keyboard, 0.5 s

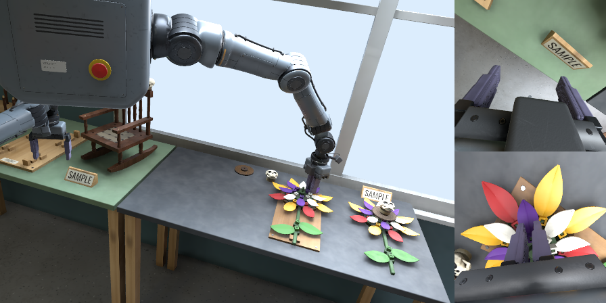R 426 687 1126, 0 100 0, 49 0 -87, 13. L -542 616 1045, 0 100 0, 98 0 17, 94. Base. Camera 739, 6 45 89, 99 -13 0

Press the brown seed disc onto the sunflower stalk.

R> r3 z15
